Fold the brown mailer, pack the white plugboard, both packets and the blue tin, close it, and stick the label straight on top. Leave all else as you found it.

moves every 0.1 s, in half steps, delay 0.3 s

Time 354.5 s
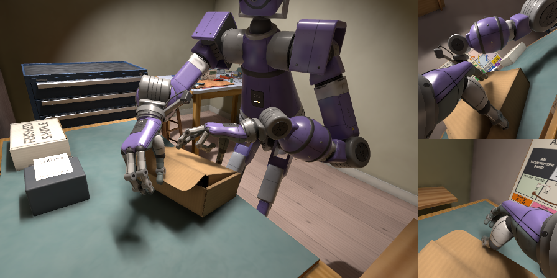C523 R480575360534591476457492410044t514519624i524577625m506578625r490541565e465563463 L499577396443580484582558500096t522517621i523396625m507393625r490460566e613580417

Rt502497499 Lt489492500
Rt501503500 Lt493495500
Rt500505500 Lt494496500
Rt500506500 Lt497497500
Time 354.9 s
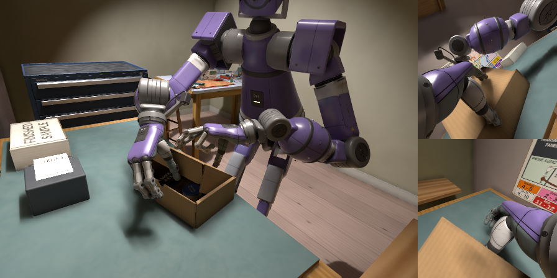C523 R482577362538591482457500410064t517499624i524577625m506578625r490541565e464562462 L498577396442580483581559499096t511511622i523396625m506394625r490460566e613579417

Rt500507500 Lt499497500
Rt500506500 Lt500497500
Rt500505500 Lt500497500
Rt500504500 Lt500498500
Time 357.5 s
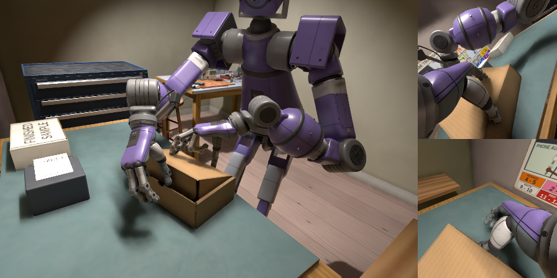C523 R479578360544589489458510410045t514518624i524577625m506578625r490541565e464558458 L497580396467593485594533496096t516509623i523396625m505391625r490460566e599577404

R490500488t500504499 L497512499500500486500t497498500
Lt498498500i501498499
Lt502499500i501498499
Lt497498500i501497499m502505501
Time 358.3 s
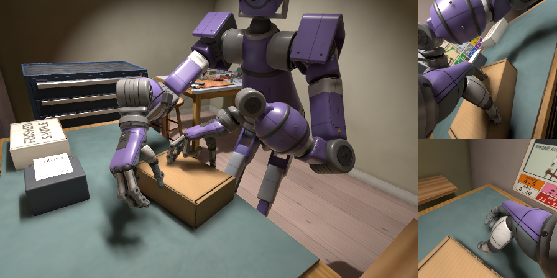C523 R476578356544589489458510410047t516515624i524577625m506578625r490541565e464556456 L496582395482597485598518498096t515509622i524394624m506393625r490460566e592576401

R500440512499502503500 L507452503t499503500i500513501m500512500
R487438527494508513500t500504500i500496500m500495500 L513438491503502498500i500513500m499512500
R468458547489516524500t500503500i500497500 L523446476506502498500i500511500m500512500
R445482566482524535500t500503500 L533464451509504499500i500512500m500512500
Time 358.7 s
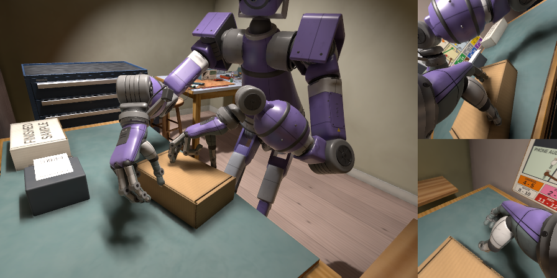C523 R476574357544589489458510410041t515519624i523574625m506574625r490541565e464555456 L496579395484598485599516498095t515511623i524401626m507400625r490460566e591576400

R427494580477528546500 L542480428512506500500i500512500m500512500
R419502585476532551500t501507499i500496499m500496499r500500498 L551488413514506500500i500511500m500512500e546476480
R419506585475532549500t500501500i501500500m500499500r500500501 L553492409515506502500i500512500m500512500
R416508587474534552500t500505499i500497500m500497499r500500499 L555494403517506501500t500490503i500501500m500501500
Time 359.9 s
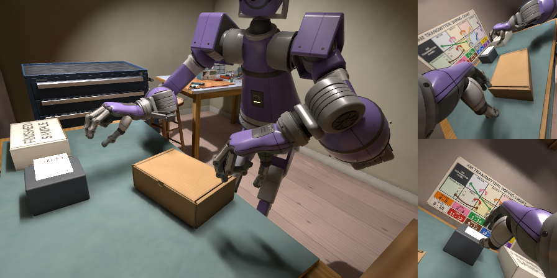C523 R428569402440564452449423462031t515524624i524570626m506570626r490541566e456568509 L520567356483598511598518491049t515494624i524430626m507430625r490460566e602560385

R481520503498502501500e501500502 Lt500496500i500502500m500502500
Lt500493499i499505499m500505499r500500498
Lt500497500i500499500m500499500r500501500
R500502500 Lt500495500i500501500m500501500r500501500
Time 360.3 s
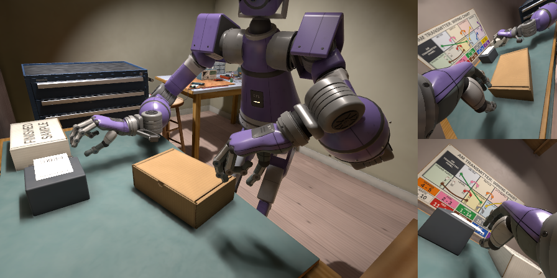C523 R417579406434559453452419466031t515524624i524570626m506570626r490541566e456568513 L520567356483598510598518492034t515479624i524431626m507431625r490460566e602560385

Lt500499501i500497501m500497501r500500501
Li500499500
R500502500 Li500498500
hold
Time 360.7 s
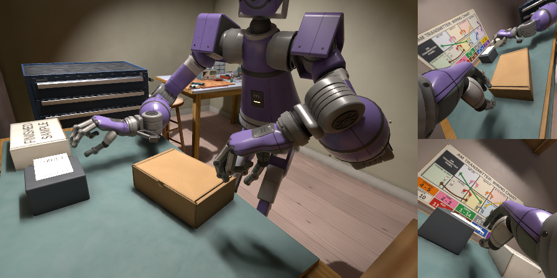C523 R417579406434559453452419466031t515524624i524570626m506570626r490541566e456568513 L520567356483598510598518492029t516476624i524432625m507432625r490460566e602560385

hold
R499500498i500499500m500499500
R488502489t500505500i500494500m500494500
R474504478
R468504473i500494500m500494500
R468504473t500504500i500494500m500494500
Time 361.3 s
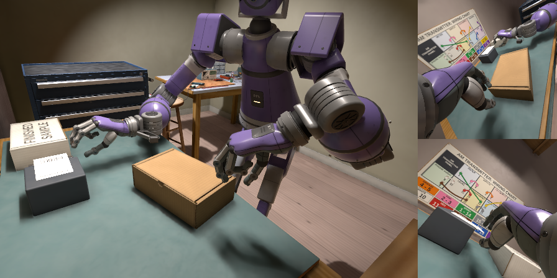C523 R416579405434559453452419466031t515524624i524570626m506570626r490541566e457569512 L520567356483598510598518492031t515476625i524430626m507430625r490460566e602560385

R468504473t500504500i500494500m500494500
R471506473t500504500i500494500m500494500
R482502483t500504500i500494500m500494500
Rt500504500i500494500m500494500
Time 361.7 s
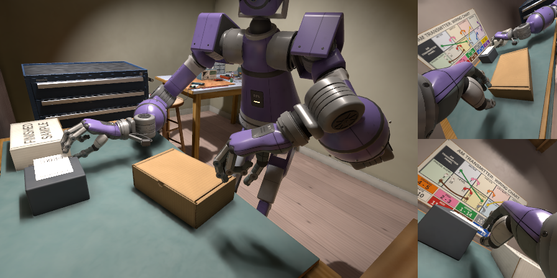C523 R410580400434559453452419466017t515530624i524562626m506561626r490541566e456569506 L520567356483598510598518492031t515476625i524430626m507430625r490460566e602560385

Rt500504500i500499499m500499499
Rt500505500i500500499
Rt499505500m500501499
Rt499505500
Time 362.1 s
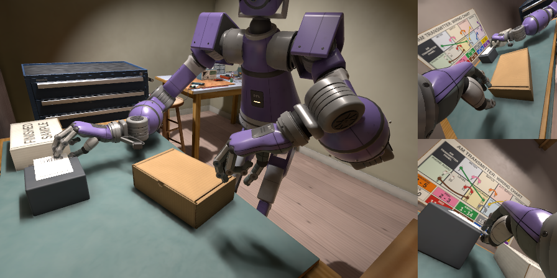C523 R407580397434559453452419466006t515534624i524556626m506556626r490541566e456569504 L520566356483598510598518492031t515476625i524430626m507430625r490460566e602560385

Rt500505500
Rt500502499i499498499m500499499
R498496501t501506498i499496499m500496499r500500499
R500490500t501509496i499494498m500494498r500500497
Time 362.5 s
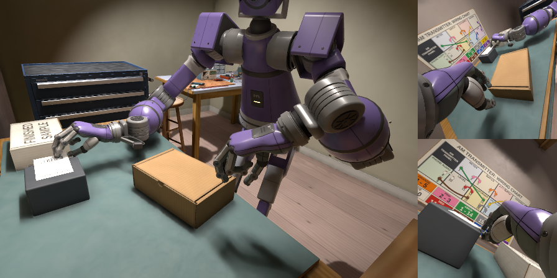C523 R407581397434559453452419466002t515540625i524557625m506557625r490541566e456569504 L520567356483598510598518492031t515476625i524430626m507430625r490460566e602560385

R500480500
R500470500t501509496i499494498m499494497r500500497
R501452502r500500497e482482502
R501438502e478476502
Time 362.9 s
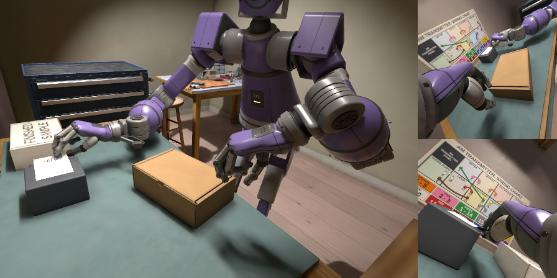C523 R407580397434559453452419466000t515542624i524556625m506556625r490541564e456568504 L520567356483598510598518492031t515476625i524430626m507430625r490460566e602560385

R500426500t501508497m500496498r500500497e476474499
R500426500r500501497e479476497
R500454500
R500480500r500501498
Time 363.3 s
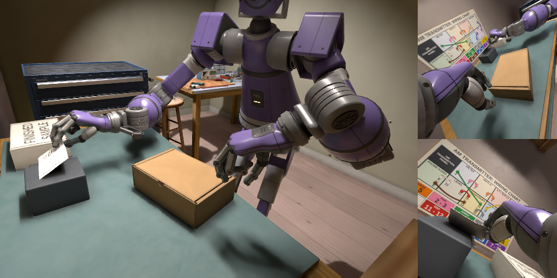C523 R407569397434559453452419466000t515543623i524554625m506554624r490541560e451564504 L520566356483598510598518492031t515476625i524430626m507430625r490460566e602560385

L500502500
Rr500501498
R507500500
R546500497500494500500
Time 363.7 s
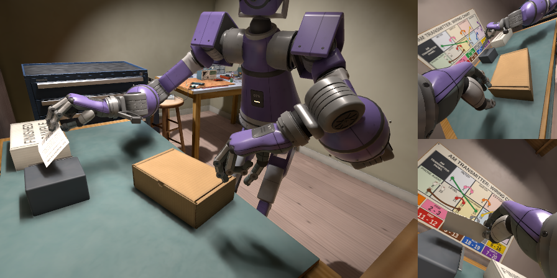C523 R407561397434559453452419466000t515543623i524554625m506554624r490542557e450562504 L520567356483598510598518492031t515476625i524430626m507430625r490460566e602560385

R588500496500488500500
R609500497500486500500e517520504
R613500494500486500500e519522497
R613500494500486500500e523524492
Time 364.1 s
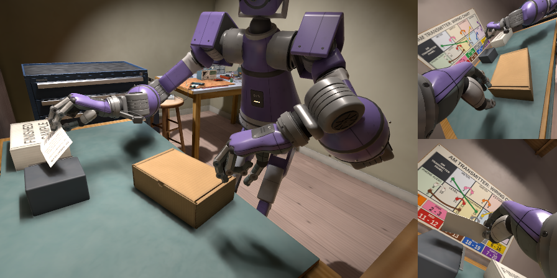C523 R413561397436559451453419465000t515543623i524554625m506554624r490543556e452564505 L520567356483598510598518492031t515476625i524430626m507430625r490460566e602560386

R611500495500486500500e527526490
R609502497500486500500e529528486
R609502497500486500500e533528481
R607502496500488500500e538530478
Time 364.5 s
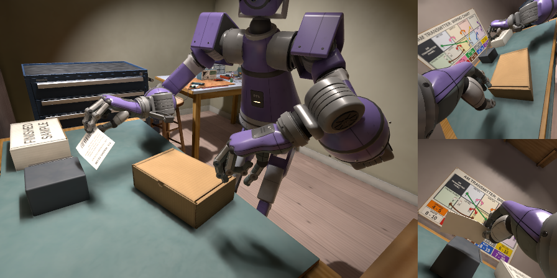C523 R437561395441559445457419460000t515543623i524554625m506554624r490543556e456569503 L520567356483598510598518492031t515476625i524430626m507430625r490460566e602560385

R606506494500490500500e545530474
R596512494500494500500e548530474
R589514495500496500500e552530474
R585518496e553530475
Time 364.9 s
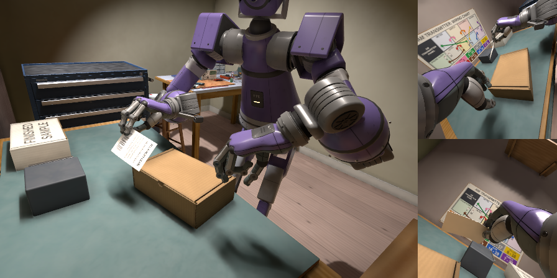C523 R460561395446559440461419456000t515543623i524554625m506554624r490543556e464575499 L520567356483598510598518492031t515476625i524430626m507430625r490460566e602560385

R578520495e553526478
R548512498
hold
hold
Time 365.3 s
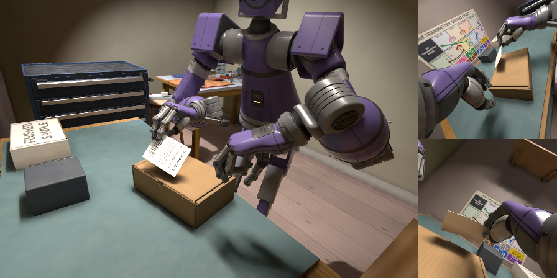C523 R478564393447559438462419455000t515543623i524554625m506554624r490543556e475581494 L520567356483598510598518492031t515476625i524430626m507430625r490460566e602560385

hold
hold
hold
R498510501499498498500 L484498512496510490500
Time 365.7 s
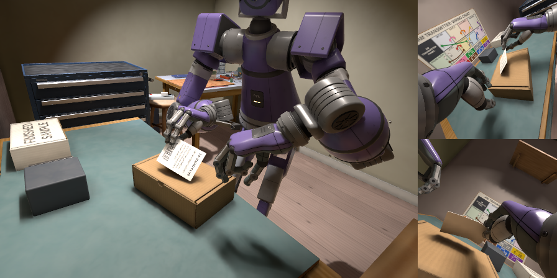C523 R482565393447559438462419455000t515543623i524554625m506554624r490543556e477582494 L520567356483598510598518492031t515476625i524430626m507430625r490460566e602560385

R498522501497494495500 L471494526490520480500
R497528502497494495500 L464492533486526478500
R498526501498496497500 L464494533486526478500
R504526502 L466496532487524480500
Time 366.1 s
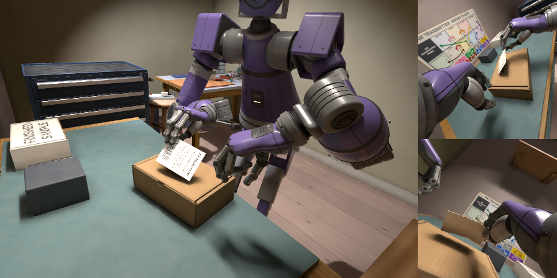C523 R482567393448559438462419455000t515543623i524554625m506554624r490543556e476582495 L519566358488599509598513487031t515476625i524430626m507430625r490460566e598558383

R506524506 L466498532488522481500
R508522509 L466504529491516487500
R509522511 L466510529496510490500
R508524509e499500513 L470518527500506496500
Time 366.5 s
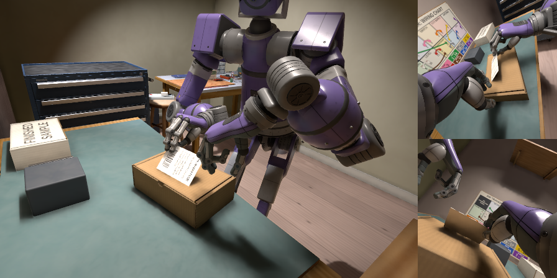C523 R483572394451559436461419456000t515543623i524554625m506554624r490543556e476582499 L512565364504600500595496469031t515476625i524430626m507430625r490460566e588554379

R505524508 L475520523499502498500
R502514503 L484514512
hold
L498500501
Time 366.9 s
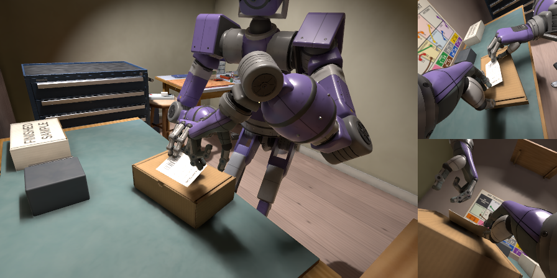C523 R484577396451559435461419456000t515543623i524554625m506554624r490543556e477582501 L506568370510599497592490462031t515476625i524430626m507430625r490460566e582554379

R500500500
hold
hold
L484510515
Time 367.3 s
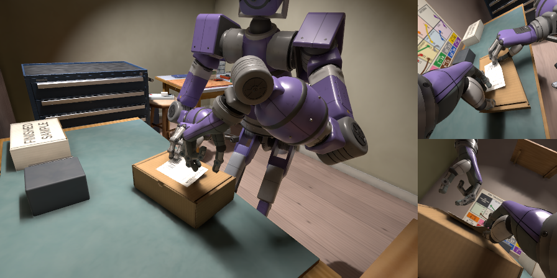C523 R484578396451559435461419456000t515543623i524554625m506554624r490543556e477583501 L504569371510599496592489463031t515476625i524430626m507430625r490460566e581554380

L467520530
L465524534
L475524523
L488524510
L494526506
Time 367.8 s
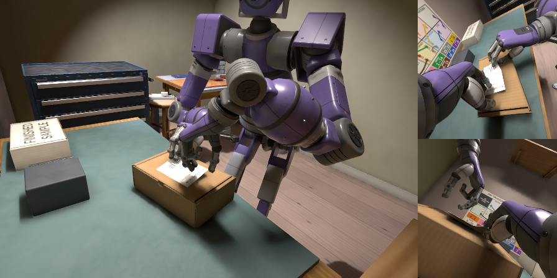C523 R484578396451559436461419456000t515543623i524554625m506554624r490543556e477583501 L500572375510599496592489463031t515476625i524430626m507430625r490460566e578556382

L499526503
L498524501
L500516500
Rt501507498i499495498m500495498
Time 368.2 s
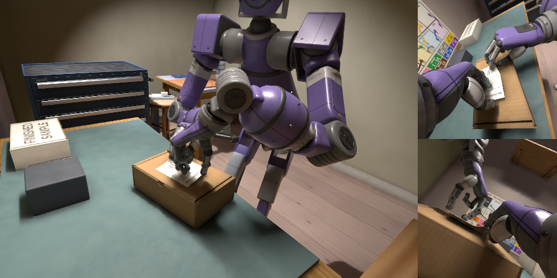C523 R484578396451559436461419456000t515543623i524554625m506554624r490543556e477583501 L498577377510599496592489463031t515476625i524430626m507430625r490460566e578559383

hold
hold
Rt500506498i499496499m499497499
Rt500502499i500499499m500499499
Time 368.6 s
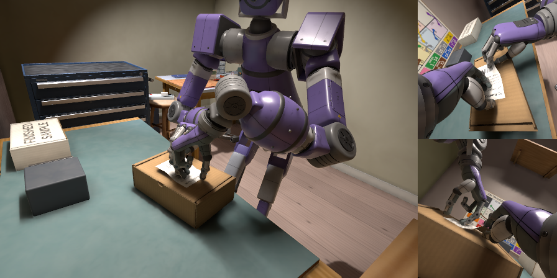C523 R484578396451559435461419456000t515543623i524554625m506554625r490543556e477583501 L497579378509600496592490463030t515476625i524431625m507430625r490460566e578559384

R499498498t500499500i500501500m500501500 Li500498501
Rt500499500i500502500m500502500
Rt500498500i500502500m500502500
Rt500497500i500503500m500503500
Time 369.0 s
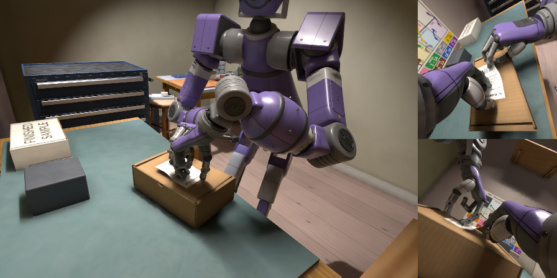C523 R484578396451559436461419456000t515542623i524554625m506555625r490543556e477583501 L497579378509600496592490463030t515476625i524431625m507430625r490460566e578560384

Rt500493500i500505500m500505500r500499502 Li500497500
Rt500491500r500499505
Rt500491501r500499506
Rt500493501r500499506
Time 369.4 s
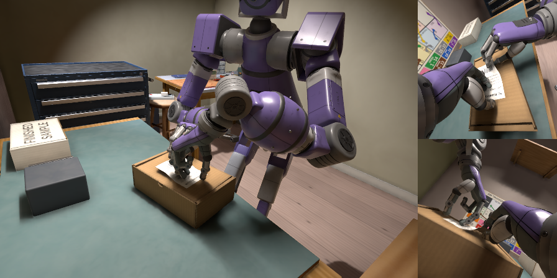C523 R484578396451559435461419456003t515540623i524557625m506557625r490543556e477583501 L497579378509600496592490463030t515476625i523431626m507430625r490460566e578560384

Rt500493501r500499505 Li501497501
R500500500t499493501r500499504
R499500498t499492502i500501501
R499498498
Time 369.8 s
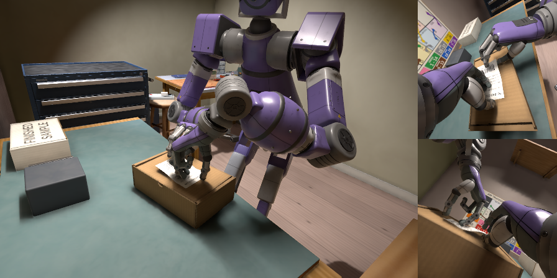C523 R484578396451559435461419456012t515534623i524561625m506561625r490541562e477583501 L497579378509600496592490463031t515476625i523430625m507430625r490460566e578560384

R497498499
R492500505
R488500515
R483500522
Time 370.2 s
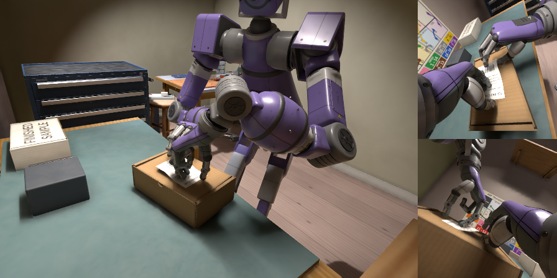C523 R484577396451559435461419456015t515531624i524562626m506561625r490540566e477582501 L497579378509600496592490463031t515476625i524430625m507430625r490460566e578559384

R483500525
R481502529t493497501 Li499500500
R477502531t492498500 Li499502500
R476502537t491499500e473484536 Li499502500
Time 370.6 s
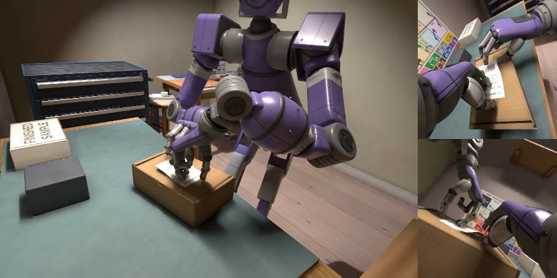C523 R482577398452559435461419456017t520529625i524562626m506561625r490540566e475581505 L497579378509600497592490463032t515476625i525427626m507430625r490460566e578560384

R476502537 Li499502500
R485502524t492499500 Li499502500
Li499502500
Rt497499500
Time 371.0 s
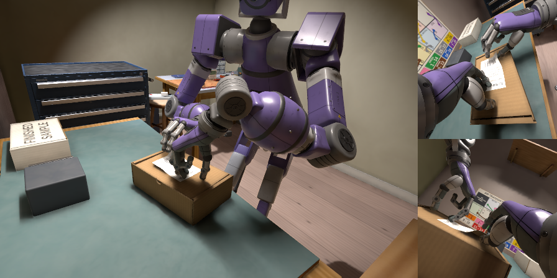C523 R478577405452559435461419456016t517530625i524562626m506561625r490540566e470579512 L497579378509600497592491463032t515476625i524428626m507430625r490460566e578560384

hold
Rt500499500
Rt501501500i500498500
R500502500t503507500i500494500m500496501 L501494497
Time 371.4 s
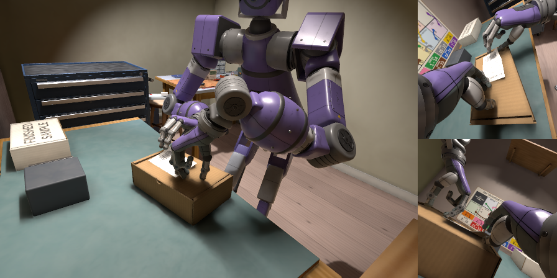C523 R477577407451559435461419456015t511531625i524562626m506561625r490540566e470578513 L497579378509600496592490463031t515476625i523429626m507430625r490460566e578560384

R500504500t504507500i500494500 L502480496
R501504502t503507499i500493499m500495500 L504466495499500498500i501501500
R502504503t502506500i500493500m500494500 L508464495498502497500i501500500
R502504503m500494500 L512466492497502492500
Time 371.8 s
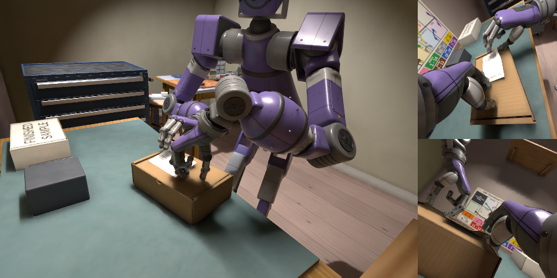C523 R477577407451559436461419456009t512535625i524558626m506559626r490540566e470578513 L497578377510599496592490463031t515476625i523430626m507430625r490460566e578559383

R501504502t500504500 L513470491496502490500
R501502502t501503498i499497498m500499498 L510480494496502490500
Rt501508496i498496498m499497497r500500498
R502494499t502512495i498495498m499495497r500500497
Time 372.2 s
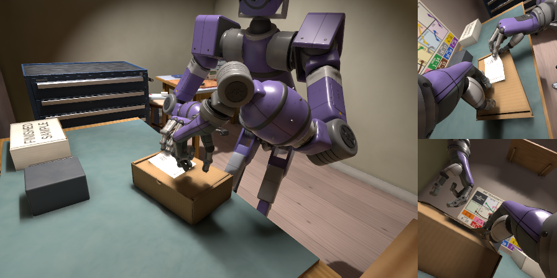C523 R477578407451559435461419456000t515539625i524553626m507554626r490540566e470578514 L499571376513599495592486462031t515476625i524431626m507430625r490460566e576555380

R503484493i500499499
R509480487t502514495i500499499m500495498r500500497
R513486482r500500497
R517494475
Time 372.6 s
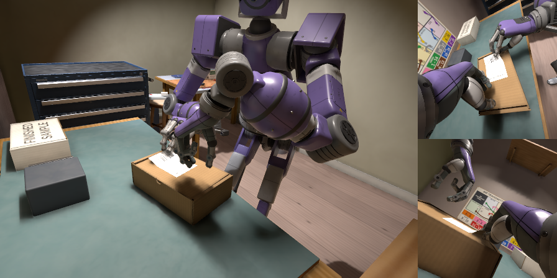C523 R478577407451559436461419455000t514539624i523548625m506553625r490540563e470579513 L500569375516598493591482462031t515476625i524431626m507430625r490460566e576553380

R519498471t502513496r500500497
R519502474 L501500497
R516508480e509506477
R513514487m499495497r500501498
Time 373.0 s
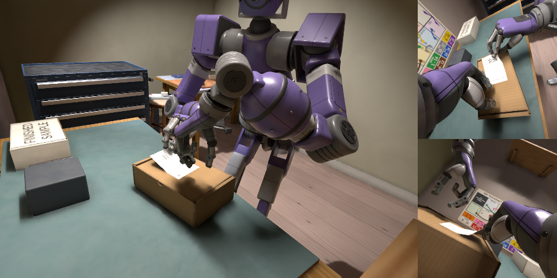C523 R480575403451559436461419456000t514540624i523548625m506553625r490540560e473581507 L500569375516598493591482462031t515476625i524431626m507430625r490460566e575553380

R508518495
R504516500
Rr500501499
hold
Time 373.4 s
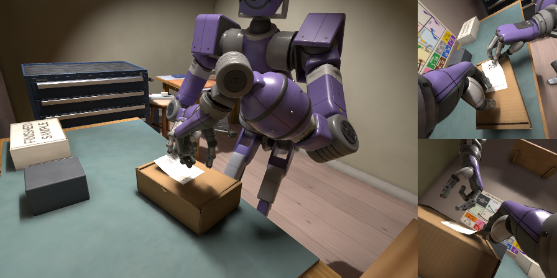C523 R483577399451559436461419456000t514540624i523549625m506553625r490541558e475582504 L501569375516598493591482462031t515476625i524431626m507430625r490460566e576553380

hold
Rt502509497i500499500m500496498 L489518512500502500500
R499498498t501502499i500500501m500499499 L476536522
Rt500499500m500501500 L477542520500502500500
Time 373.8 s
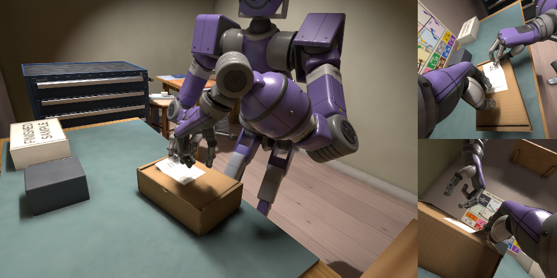C523 R484578399451559435461419456000t514540624i523549625m506553625r490542556e476582505 L500569375516598493591482462031t515476625i524431626m507430625r490460566e576553380

R498496497t500498500i500501500m500502500 L488536510500502500500
R498496497t500498500i500502500m500502500 L496528505
R498494497t500498500i500504501m500503500 L498520501
R498494497t500494500i501511501m500506500r500499502 L500516500
